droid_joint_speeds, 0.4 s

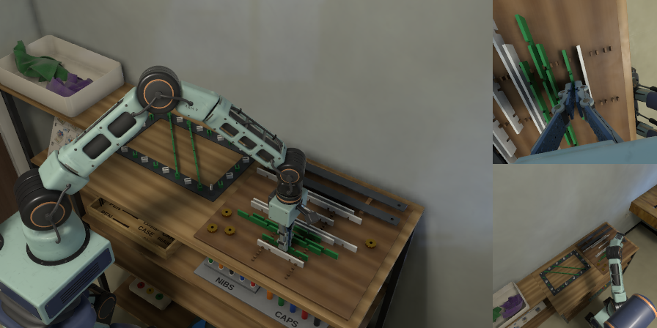R joints 28 50 -29 86 28 52 -156, 416 -414 39, 0 0 -100, -100 0 0, 4. Torso joints 330. Base. Camera -388 -826 1147, 61 41 -67, 55 -83 0

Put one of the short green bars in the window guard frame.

[-0.12, -0.14, -0.11, 0.00, -0.02, 0.15, 0.10, 1.00, 0.001, 0.000, 0.000, 0.000]
